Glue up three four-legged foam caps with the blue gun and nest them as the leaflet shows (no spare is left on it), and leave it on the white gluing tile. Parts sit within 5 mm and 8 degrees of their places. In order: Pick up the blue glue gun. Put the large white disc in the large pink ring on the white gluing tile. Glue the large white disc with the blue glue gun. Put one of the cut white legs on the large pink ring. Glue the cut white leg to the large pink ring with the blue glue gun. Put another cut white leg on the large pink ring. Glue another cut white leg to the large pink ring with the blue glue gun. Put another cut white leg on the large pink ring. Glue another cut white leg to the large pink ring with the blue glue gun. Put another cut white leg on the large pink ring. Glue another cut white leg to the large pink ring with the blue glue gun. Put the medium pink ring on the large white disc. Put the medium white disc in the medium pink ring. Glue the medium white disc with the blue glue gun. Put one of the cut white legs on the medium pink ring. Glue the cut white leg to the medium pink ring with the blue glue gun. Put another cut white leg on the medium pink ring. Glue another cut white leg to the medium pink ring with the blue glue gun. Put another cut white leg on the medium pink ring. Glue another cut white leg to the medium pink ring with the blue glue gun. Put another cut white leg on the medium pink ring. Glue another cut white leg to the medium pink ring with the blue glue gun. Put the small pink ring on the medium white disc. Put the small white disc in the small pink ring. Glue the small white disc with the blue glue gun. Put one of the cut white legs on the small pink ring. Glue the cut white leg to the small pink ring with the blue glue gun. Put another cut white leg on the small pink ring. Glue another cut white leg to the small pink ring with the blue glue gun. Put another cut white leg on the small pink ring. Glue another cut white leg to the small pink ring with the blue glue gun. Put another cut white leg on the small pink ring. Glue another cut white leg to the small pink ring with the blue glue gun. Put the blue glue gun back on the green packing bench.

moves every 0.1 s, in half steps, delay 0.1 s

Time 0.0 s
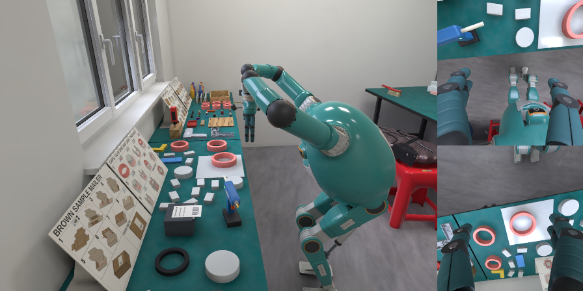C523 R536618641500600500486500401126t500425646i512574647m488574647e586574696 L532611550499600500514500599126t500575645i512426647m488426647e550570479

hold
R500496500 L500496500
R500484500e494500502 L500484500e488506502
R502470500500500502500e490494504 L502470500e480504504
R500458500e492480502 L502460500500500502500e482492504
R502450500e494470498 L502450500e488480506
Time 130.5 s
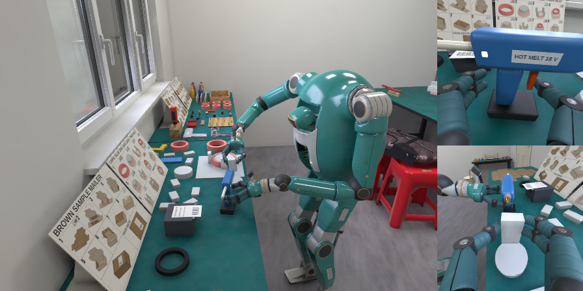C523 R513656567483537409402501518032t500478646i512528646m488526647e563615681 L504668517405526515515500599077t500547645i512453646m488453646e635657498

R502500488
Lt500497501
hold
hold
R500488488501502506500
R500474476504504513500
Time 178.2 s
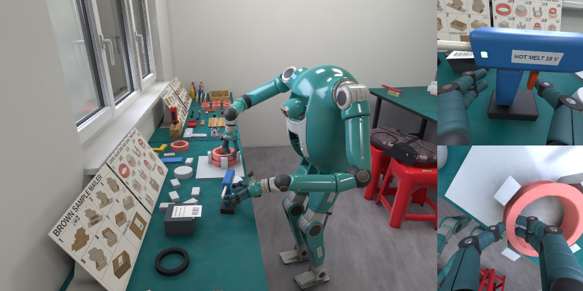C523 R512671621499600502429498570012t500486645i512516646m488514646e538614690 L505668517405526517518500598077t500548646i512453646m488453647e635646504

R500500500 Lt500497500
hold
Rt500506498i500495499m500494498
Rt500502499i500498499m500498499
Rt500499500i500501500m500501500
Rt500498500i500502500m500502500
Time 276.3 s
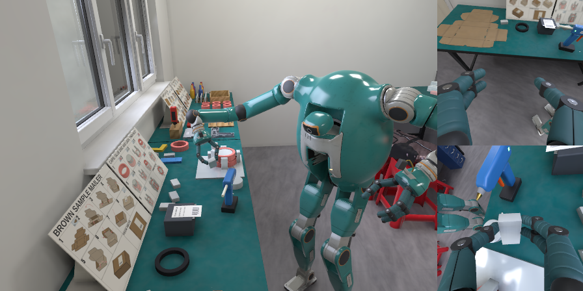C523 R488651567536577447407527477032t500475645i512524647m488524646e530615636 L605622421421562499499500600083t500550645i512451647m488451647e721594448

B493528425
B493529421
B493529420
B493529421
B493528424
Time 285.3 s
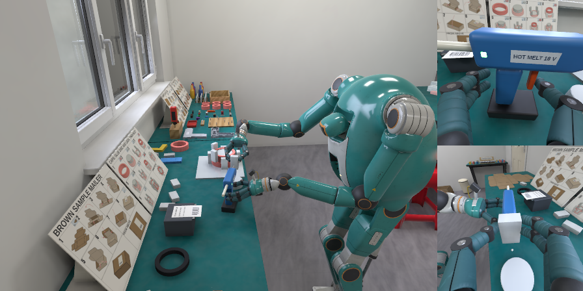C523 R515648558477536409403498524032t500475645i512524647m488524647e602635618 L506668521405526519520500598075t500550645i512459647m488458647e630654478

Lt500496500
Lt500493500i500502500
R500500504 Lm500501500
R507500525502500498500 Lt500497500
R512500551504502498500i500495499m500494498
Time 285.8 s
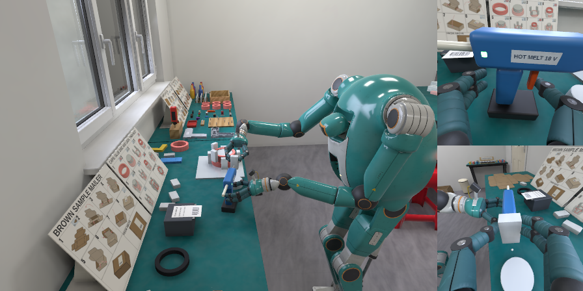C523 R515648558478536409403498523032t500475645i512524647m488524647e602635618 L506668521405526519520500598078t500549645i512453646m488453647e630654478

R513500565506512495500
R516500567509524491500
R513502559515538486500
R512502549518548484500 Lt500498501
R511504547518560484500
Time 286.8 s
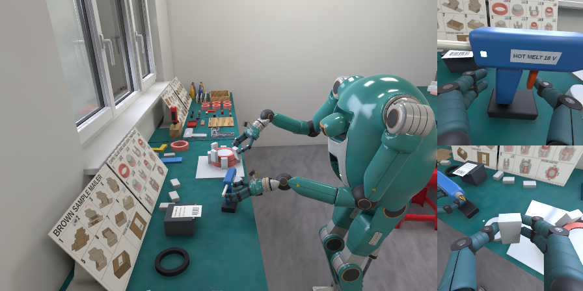C523 R520650588432562461452501588032t500475645i512524647m488524647e626640631 L506668521405527519520500598077t500548646i512454646m488453647e630654478

R504516550509588507500t500509497m500492498
R501516548508586513500t500510497i500492498e508546390 Lt500498499
R501520544508582517500e506536393
R501522540508574519500e501524401
R500522534508562521500e498514414
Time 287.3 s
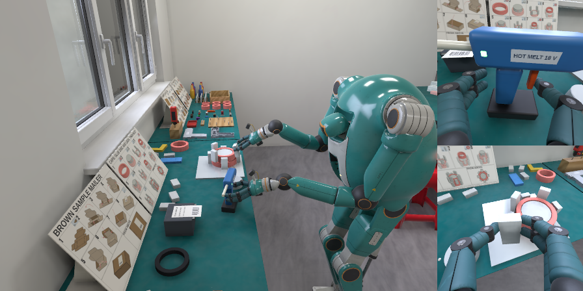C523 R520653603421555526528494596031t500475645i512524647m488524647e631653606 L506668521405527519520500598077t500548645i512454646m488453647e630654478

R497524529508552519500e494506430
R497526525508542517500e490502449
R497526523506534515500e488500467
R498534520503522510500t500508498i500494499m500493499
R496534519503512506500t500507498i500495499m500494499
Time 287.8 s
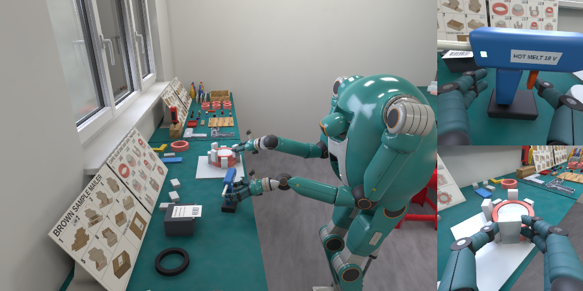C523 R520659612434539565569498572031t500475645i512524647m488524647e629655590 L506668521405527519519500598077t500548645i512454646m488453647e630654478

R497524512
hold
Rm500494498
Lt500498501
R500502500
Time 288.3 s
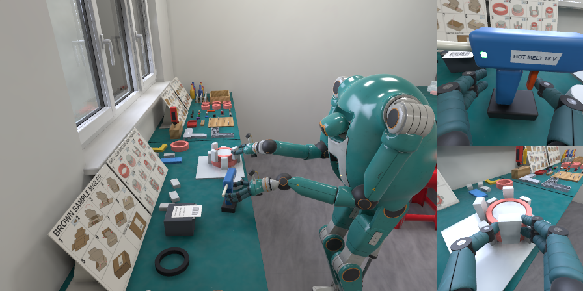C523 R520663614436537567572498570032t500475645i512524647m488524647e629655590 L506668521405526519520500598077t500548645i512454646m488453647e630654478

R496514500502500502500
R492526503502502504500
R491522507502502504500
R491510509 Lt500498500
R493502507
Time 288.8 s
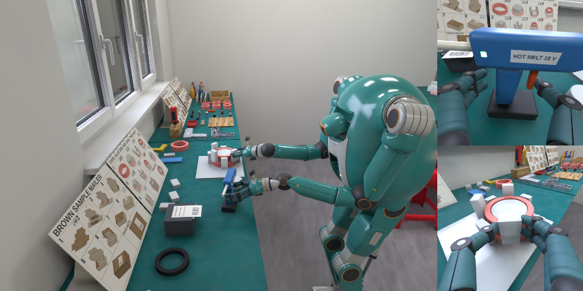C523 R518667616436534568573498569032t500475645i512524647m488524647e629655590 L506668521405526519520500598077t500548646i512454646m488453647e630654478

hold
hold
Lt500498499
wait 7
R498500500 Lt500498501
hold
hold
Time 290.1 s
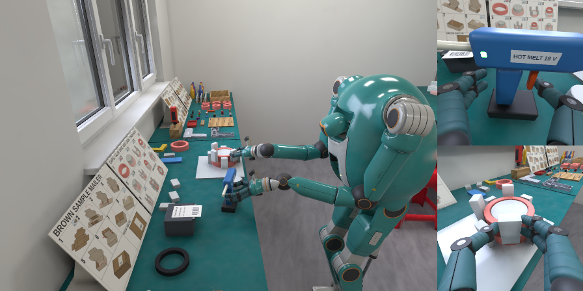C523 R517667616436534568572498569032t500475645i512524647m488524647e628654590 L506668521405526519519500598077t500548645i512454646m488453647e630654478

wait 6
Lt500499499
R500500502
hold
R500500500 Lt500498500
hold
hold
R502500498
R504500498
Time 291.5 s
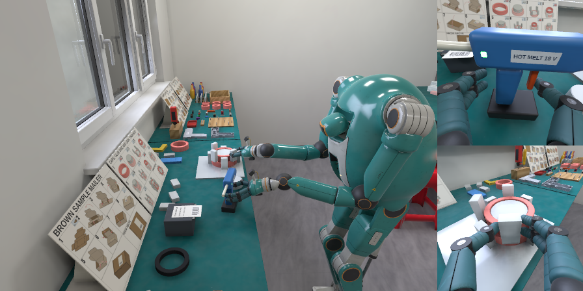C523 R517667616436534568572498569032t500475645i512524647m488524647e628654590 L506668521405526519519500598077t500548645i512454646m488453647e630654478

hold
hold
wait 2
R500498500
R500496502500498500500
R502498502 Lt500498501
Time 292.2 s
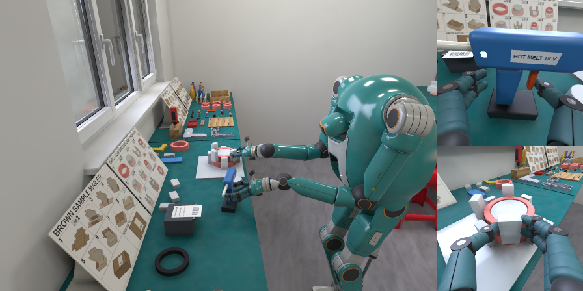C523 R518667616436534568572498569032t500475645i512524647m488524647e628654590 L506668521405526519520500598077t500548645i512454646m488453647e630654478

R502500504500496500500t500505499i500495499m500496499
R502502502t500502500i500498500m500499500
Rt500499500i500501500m500501500
Rt500498500i500502500m500502500 Lt500498500
Rt500497500i500504500m500503500
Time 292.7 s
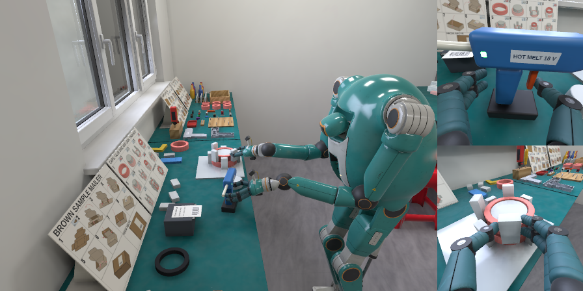C523 R518667617434535567571499571033t500475646i512525647m488525647e630655591 L506668521405526519520500598077t500548646i512454646m488453647e630654478

Rt500496500i500505500m500504500
Rt500493500i500507500m500507500
hold
Ri500503499 Lt500498499
hold
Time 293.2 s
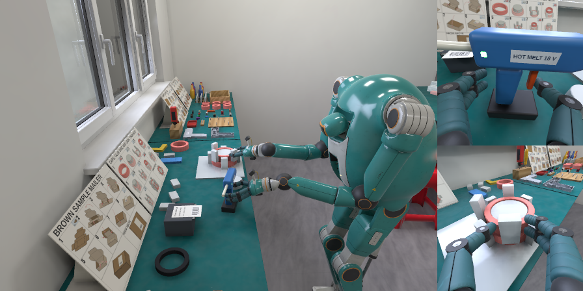C523 R518667617434534567571499571049t500467646i512533647m488532647e630655591 L506668521405526519520500598077t500547646i512454646m488453647e630654478

R500496498 L502500500t500502499i500497500m500497500
R507482491 L512498503t500502500
R515462486 L527494503t500502500
R519446488502500498500e504500498 L544488499500502502500t500502500
R517436494503500492500e494498503 L557482489
R513442511508496479500 L562474465500502498500
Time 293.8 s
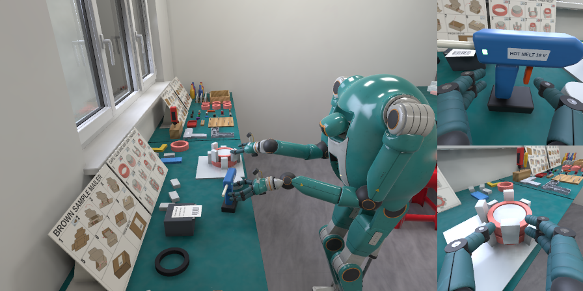C523 R521660614434535567571498571050t500466646i512533646m488533647e631655590 L512666521405526519520500598082t500550645i512451646m488451647e635655478

R511452527512494464500 L562464441499506494500
R509460539513490456500 L553456417497510490500e518502373
R509462541513488452500 L545452404495512489500e499488351
R509468541513486454500 L541448399494514487500
R508474537511486458500 L537446397494516485500
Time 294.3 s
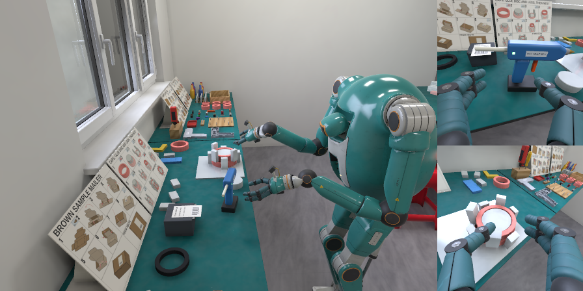C523 R524648621442548566560470574050t500466646i512533646m488533647e623653596 L527657504408532524526501597083t500550645i512451646m488451647e644656452

R508480531508488465500 L534448395492516485500
R505484526507490471500 L534448393492516485500e495416350
R504488522504494479500 L532448392494516485500e503394351
R504490518502496486500 L532446392494516487500e512374360
R503496510 L532448392494516487500
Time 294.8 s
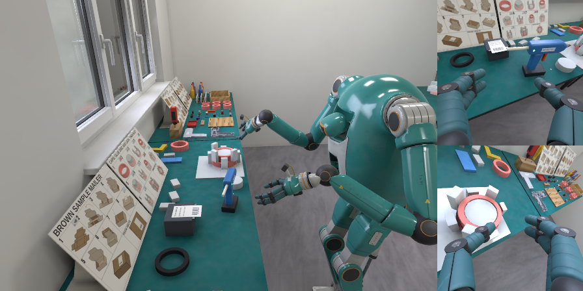C523 R526642629452559564540449576050t500466646i512533646m488533647e616648604 L537643476418546534540502592083t500550645i512451646m488451647e643637413

L532450394494516485500
L531448398494516487500
R500500500500500500500 L529452404494516487500e542330441
L526456412497514488500
R500500500 L523458423499512490500
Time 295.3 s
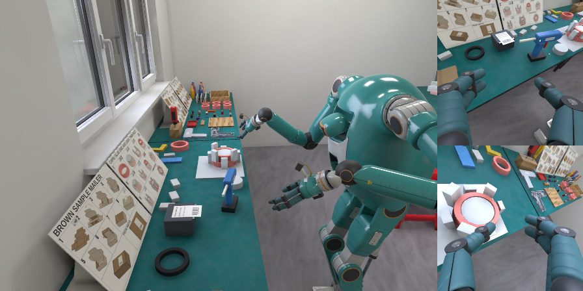C523 R526642630453560564537448577050t500466646i512533646m488533647e615648605 L546630449430557542553502585083t500551645i512451646m488451647e653594387

L517468440499508494500
L513476456
L507488475
hold
L500502500500500498500
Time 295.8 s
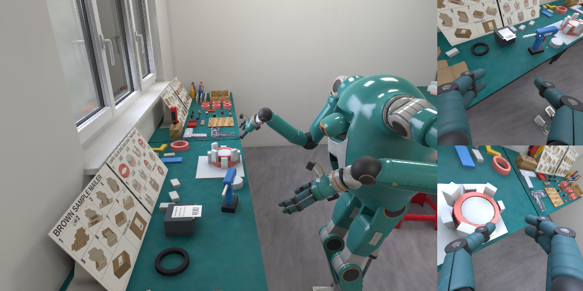C523 R526642630453560564537448577050t500466646i512533646m488533647e615648605 L551622434435561546558500582083t500551645i512451646m488451647e661585386

L500502500
hold
hold
B501498505
B502496514
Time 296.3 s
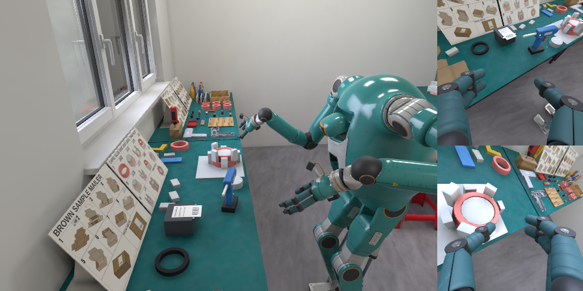C523 R526642630453560564537448577050t500466646i512533646m488533647e615648605 L551622434436561546558500582083t500551645i512451646m488451647e660585386

B504492525
B505489536
B507486547
B509484556
B510481564
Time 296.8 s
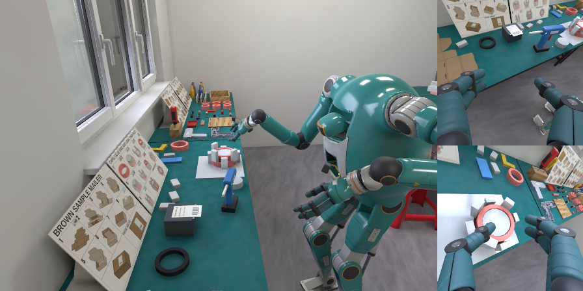C523 R511642619445560558527448581050t500466646i512533646m488533647e604648605 L561622427430561537547500588083t500551645i512451646m488451647e673585392

B511480570
B512478575
B512477578
B512477579
B513478580
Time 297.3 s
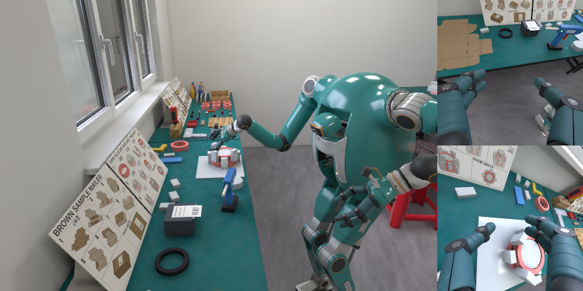C523 R485642589432560541505448585050t500466646i512533646m488533647e579648601 L584622418423561517521500598083t500551645i512451646m488451647e701585413

B513478578
B511479573
B510480567
B509482560
B508485552
